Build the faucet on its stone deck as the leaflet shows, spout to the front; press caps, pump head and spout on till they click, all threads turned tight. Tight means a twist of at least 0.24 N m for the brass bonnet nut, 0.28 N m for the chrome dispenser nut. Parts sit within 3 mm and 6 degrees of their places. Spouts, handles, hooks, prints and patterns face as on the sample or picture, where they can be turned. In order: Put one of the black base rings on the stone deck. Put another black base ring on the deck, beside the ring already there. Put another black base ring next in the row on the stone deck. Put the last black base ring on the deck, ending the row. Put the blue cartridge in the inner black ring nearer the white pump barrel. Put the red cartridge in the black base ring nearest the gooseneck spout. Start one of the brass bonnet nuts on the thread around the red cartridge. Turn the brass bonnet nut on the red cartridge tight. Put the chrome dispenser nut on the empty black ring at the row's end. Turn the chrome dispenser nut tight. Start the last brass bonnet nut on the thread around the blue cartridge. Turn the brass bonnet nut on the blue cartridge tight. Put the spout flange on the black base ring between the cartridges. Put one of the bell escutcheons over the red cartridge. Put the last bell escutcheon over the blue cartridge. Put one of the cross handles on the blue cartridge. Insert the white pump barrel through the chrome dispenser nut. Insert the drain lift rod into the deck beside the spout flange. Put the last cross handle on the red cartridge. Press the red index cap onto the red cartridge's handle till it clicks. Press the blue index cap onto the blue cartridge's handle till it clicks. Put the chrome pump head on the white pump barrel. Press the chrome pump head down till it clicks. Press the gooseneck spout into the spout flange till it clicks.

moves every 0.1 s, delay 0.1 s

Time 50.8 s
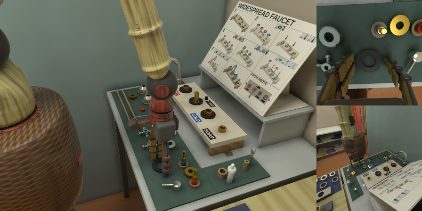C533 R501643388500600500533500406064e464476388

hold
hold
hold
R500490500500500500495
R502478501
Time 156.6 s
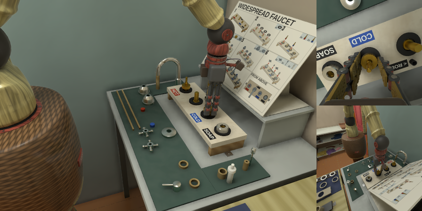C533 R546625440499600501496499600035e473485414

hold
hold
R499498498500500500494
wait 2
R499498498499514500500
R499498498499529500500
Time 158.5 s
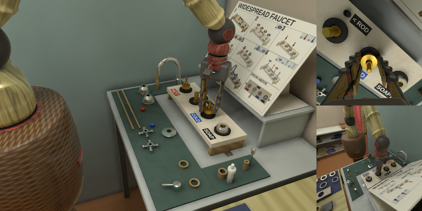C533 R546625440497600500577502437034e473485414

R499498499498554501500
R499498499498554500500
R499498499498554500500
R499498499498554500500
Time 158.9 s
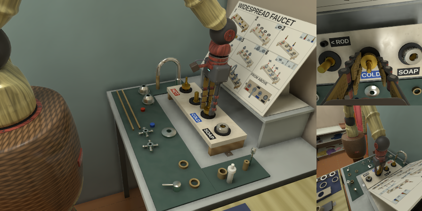C533 R546625440496600501508501400034e474486414

R499498499498554500500
R500498499498554500500
R500498499498554500500
R500498499497554501500
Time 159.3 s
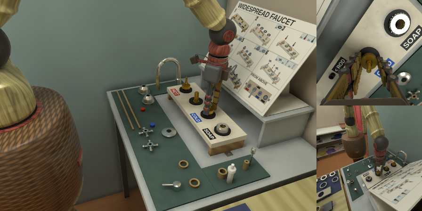C533 R546625440497600503433500426034e473485413

R500499499497554501500
R500499499498554501500
R500499499498554500500
R500499499498554501500
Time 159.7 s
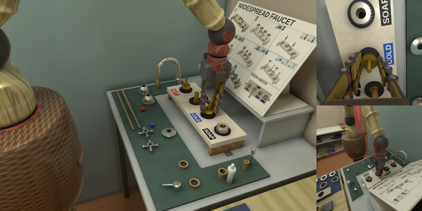C533 R546625440498600502400498497034e473485414

R500498499498554501500
R500498499499553500510
R500498499499545500509
R500498499499535500500
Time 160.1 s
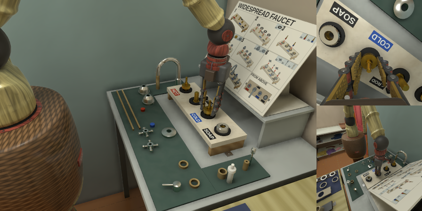C533 R546625440499600502428498569034e473485414

R499498498499520500500
hold
R499499499
hold
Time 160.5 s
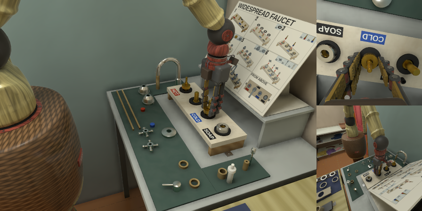C533 R546625440499600502447498585043e473484414

hold
hold
R499498499500487500500
R499498499501472500500
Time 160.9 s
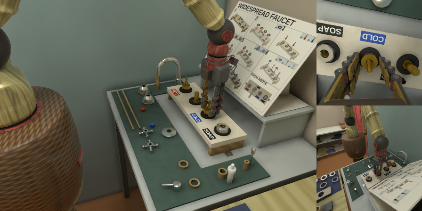C533 R546625440499600501447498585044e473485414

R499498499501459499500
R499498499501450499500
R499498499502446500500
R499498499502446500500
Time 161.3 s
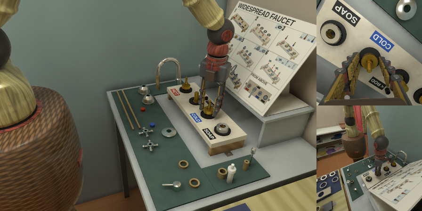C533 R546625440499600501406498533044e473485414

R499499498502446499500
R499498499501446499500
R499498499501446500500
R499498499501446500500
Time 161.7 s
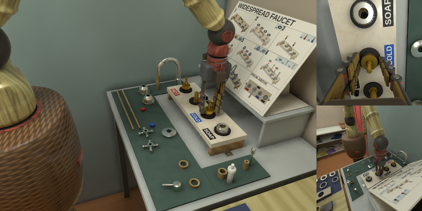C533 R546625440498600502411499454044e473485414

R499499499502446499500
R499498499502446499500
R499497499501446500500
R499498499501446500500
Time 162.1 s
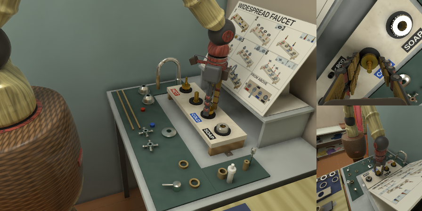C533 R546625440498600501472501404044e473485414

R499499499502446499500
R499498499502446499500
R499497499501446499500
R499498499501446500500
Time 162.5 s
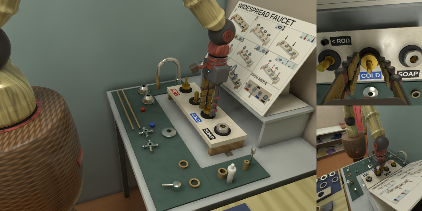C533 R546625440498600501550502414044e473485414

R499499499501446500500
R500499499502446499500
R499498499502446499500
R499498498501446499500
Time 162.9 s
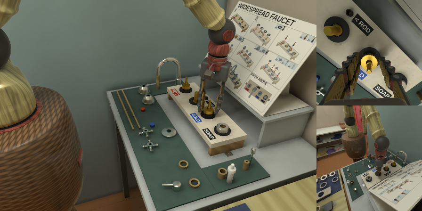C533 R546625440498600501597502477044e473485414

R499498499501446499500
R499498499501446500500
R499498499501446500500
R499498499502446499500
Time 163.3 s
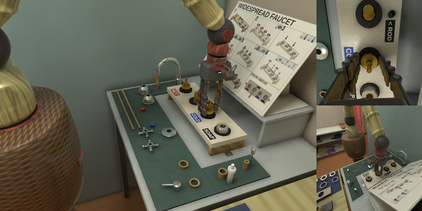C533 R546625440498600500584502555044e473485414

R499498499502446499500
R499498499502448500487
R499498499501455500500
R500498499501465499500
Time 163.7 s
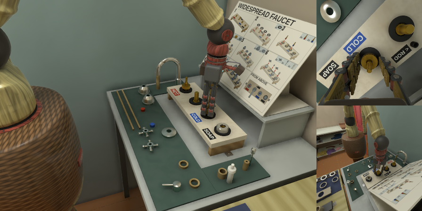C533 R546625440498600501521500598044e473485414

R499498499501481499500
R499498499500494500500
hold
R499498499500500500500
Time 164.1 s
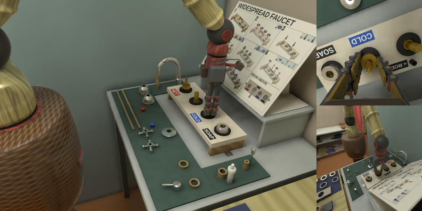C533 R546625440499600501496499600035e473485414

R499498499500500500494
hold
hold
R499498498500514500500
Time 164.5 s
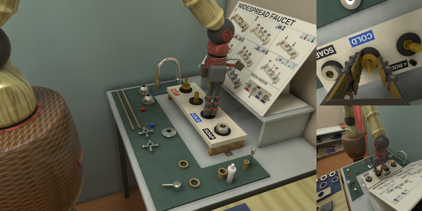C533 R546625440499600501496499600034e473485414

R499498498499528500500
R499498498499540500500
R499498499499549500500
R499498499498553500500
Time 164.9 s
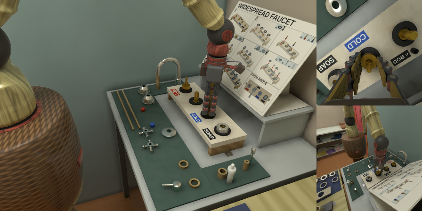C533 R546625440499600501541499591034e473485414

R499498499498553501500
R499498499498553501500
R499498499498553501500
R499498499498553501500
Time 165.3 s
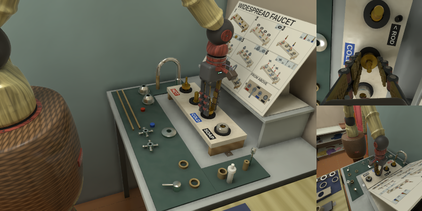C533 R546625440500600500594500534034e473485414

R499498499499553501500
R499498499499554501500
R499498499499554501500
R499498499499553501500
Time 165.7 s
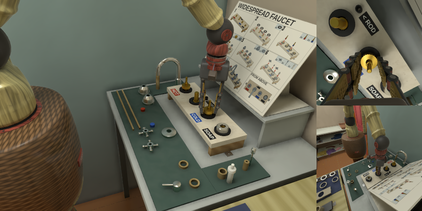C533 R546625440499600499590501456034e473485415

R499498499500553501500
R500498499499553500500
R500498499499553500500
R500498499499554500500
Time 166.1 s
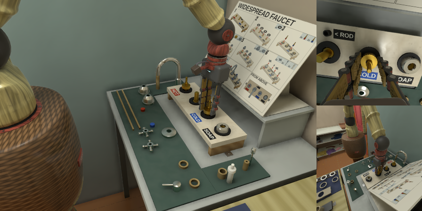C533 R546625440497600500532501405034e474486414

R500498499498554500500
R500499499498553500500
R500499499498553500500
R500499499498553500500
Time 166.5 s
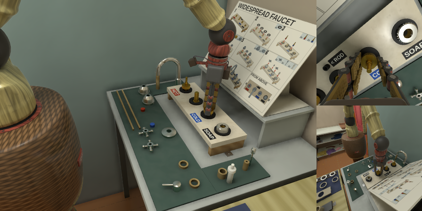C533 R546625440497600502454500411034e474486414

R500499499497553500500
R500499499497553500500
R500499499498553500500
R500498499499553500500
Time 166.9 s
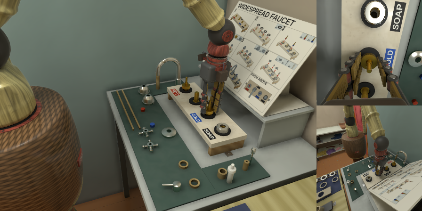C533 R546625440498600501404498471034e473485414

R500498499498553501500
R500498498498553501500
R500498498499552500510
R499498498499545500509
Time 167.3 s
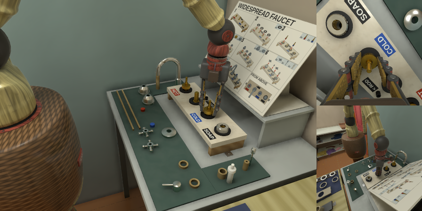C533 R546625440498600501412498547034e473485414

R499498498499534500500
R499498498499519500500
hold
R499498499
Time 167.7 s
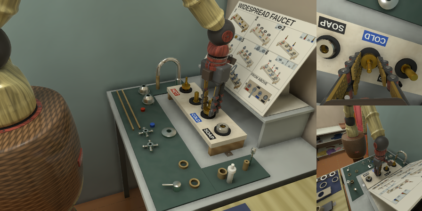C533 R546625440498600502439498579036e473485414

hold
hold
hold
hold
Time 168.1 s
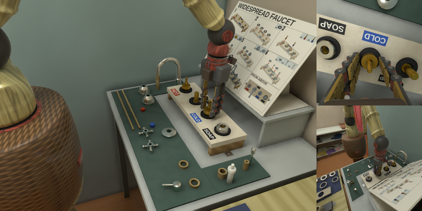C533 R546625440498600501439498579044e473485414

R499499499501487500500
R499499499501473500500
R499498499501461499500
R499498499502453499500
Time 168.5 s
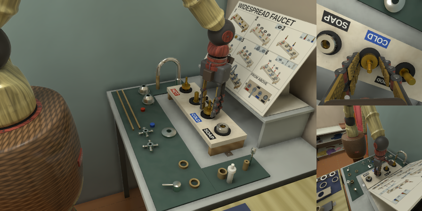C533 R546626440498600501420498560044e473485414

R499498499502449500500
R499498499501449500500
R499498499501449499500
R499498499502448500500
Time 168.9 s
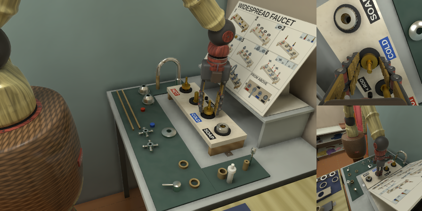C533 R546626440498600502400498499044e474485414

R499498499502448500500
R499498499502449500500
R499498499502449499500
R499498499502448499500
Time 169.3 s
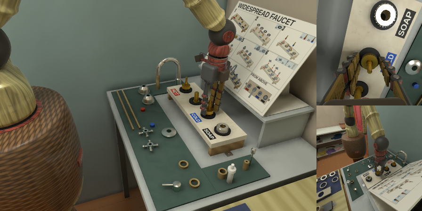C533 R546626440497600502436499423044e474486414

R499498498501448500500
R499498499501450500487
R499498499501457499500
R499498499501467499500
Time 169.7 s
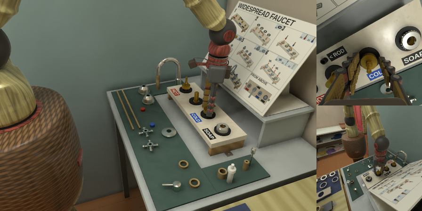C533 R546625440497600501506501400044e474486414

R499498499501481500500
hold
hold
hold
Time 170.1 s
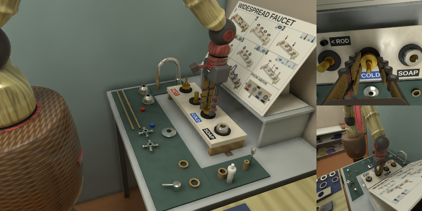C533 R546625440497600501530502405035e474486414

R499499499500500500494
hold
hold
R499499499499513500500
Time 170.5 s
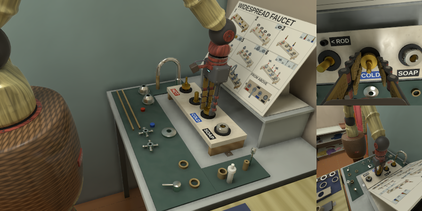C533 R546625440497600501530502405034e474486414

R499499499499526500500
R499499499498537500500
R499499499497543500500
R499499499497540500500
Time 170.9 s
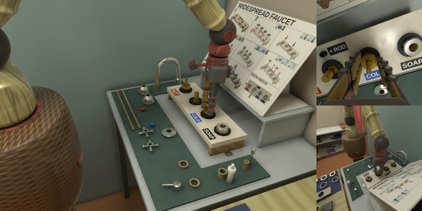C533 R546625440497600501496501400034e474486414

R499499499498533500500
R499499499498529500500
R500499499498529500500
R500499499498529500500
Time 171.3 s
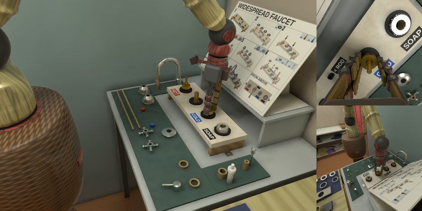C533 R546625440497600501446499416034e474486414

R500499499498528500500
R500498499498528501500
R500498499498528501500
R499498499498528500500
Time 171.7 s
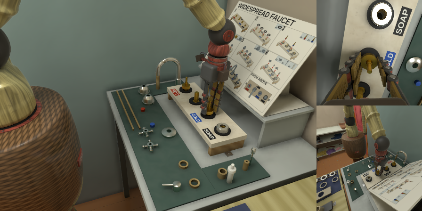C533 R546626440496600500413497450035e474486415

R499498499498527500500
R499498499501491500500
R499498498
hold
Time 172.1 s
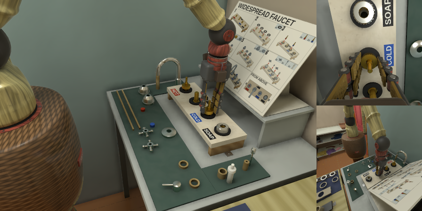C533 R546626440496600500409497458035e474486414

hold
hold
R499498498500500500490
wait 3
R499498498500502500500
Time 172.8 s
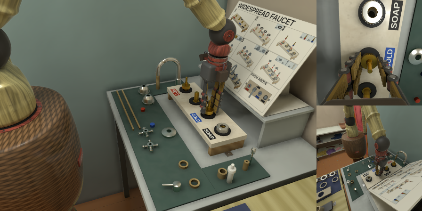C533 R546626440496600500410497457034e474486414

R499498498499508500500
R499498498499510500500
R499498498499506500500
hold
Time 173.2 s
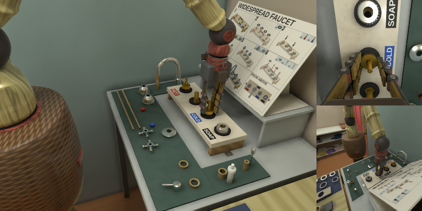C533 R546626440496600500406497465034e474486414

hold
R499498498499505500500
R499498498499508500500
R499498498499506500500
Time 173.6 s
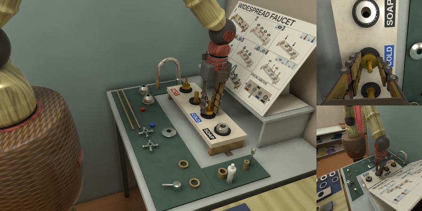C533 R546626440497600500405497469034e474486414

hold
hold
R499498498499505500500
R499498498499508500500
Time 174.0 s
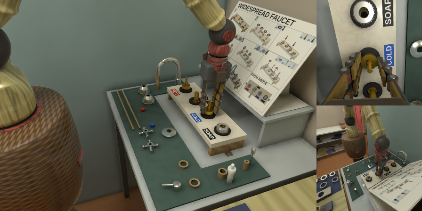C533 R546626440497600500404497473034e474486414

R499498498499507500500
hold
hold
R499498498500501501518
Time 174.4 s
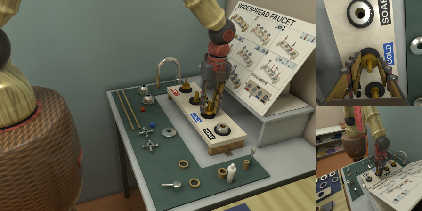C533 R546626440497600500402497479034e474486415

hold
hold
hold
hold
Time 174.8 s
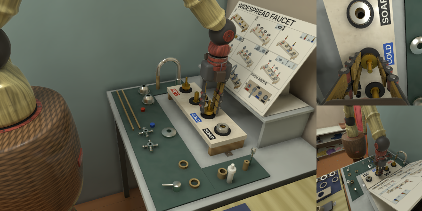C533 R546626440496600500402496479037e474486414

hold
hold
hold
hold
hold
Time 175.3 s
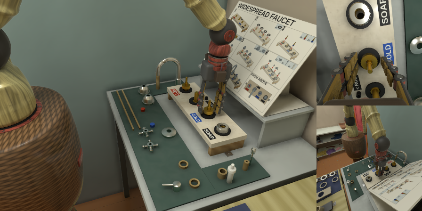C533 R546626440496600500402496480052e474486415

R499488499
R499477499
R499465499
R496461498500499500516
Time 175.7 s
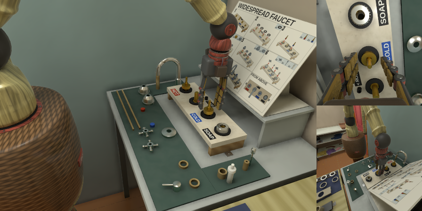C533 R546618440496600500402496480052e471481414

R490466496500495500500
R482479493500489500500
R479491492500485500500
R479497493500482500500
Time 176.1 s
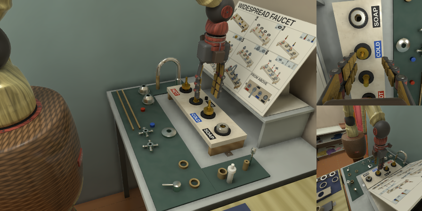C533 R540608438497600500406497466064e464473411

R480501493500481500500
R482503493500481500500
R484504494500481500500
R485505495501481500500
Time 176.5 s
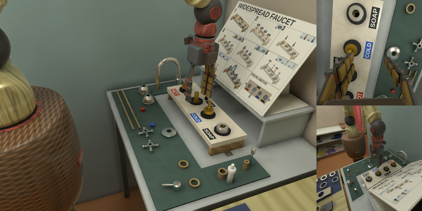C533 R533609436498600499418497443068e460471411

R486507495501481500500
R487508495500482499500
R488509495500482499500
R489509496501481500500
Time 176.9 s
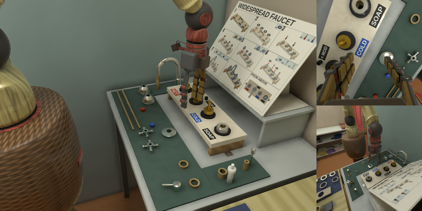C533 R527614434499600499439498420068e457470410

R489510495501481500500
R489510495500481500500
R489509496500481500500
R489510496501481500500
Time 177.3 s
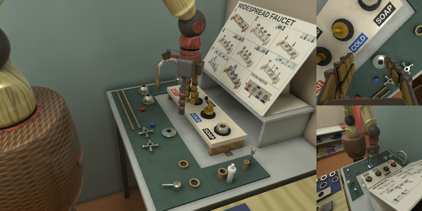C533 R522619433499600499465499406068e457470410

R488510496501482500500
R489510496501482499500
R488510496501481499500
R488511495501481500500
